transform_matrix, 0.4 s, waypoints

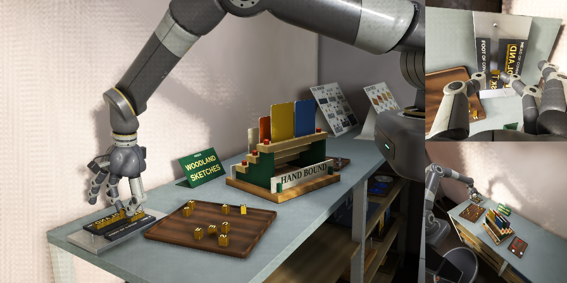R 761 -18 948, 16 -7 -99, 90 -39 17, 14, tips 0 -21 175, 30 95 176, 0 17 177, -30 99 175. Base. Camera 293 763 1297, 27 -94 -21, -96 -26 -5
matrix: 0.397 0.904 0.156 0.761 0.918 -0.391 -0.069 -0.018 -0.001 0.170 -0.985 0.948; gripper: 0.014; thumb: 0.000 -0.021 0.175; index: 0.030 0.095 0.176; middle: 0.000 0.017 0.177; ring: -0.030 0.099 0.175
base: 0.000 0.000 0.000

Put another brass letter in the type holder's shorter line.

matrix: 0.384 0.911 0.151 0.761 0.923 -0.377 -0.073 -0.019 -0.010 0.167 -0.986 0.938; gripper: 0.000; thumb: 0.000 -0.013 0.173; index: 0.030 0.094 0.176; middle: 0.000 0.004 0.172
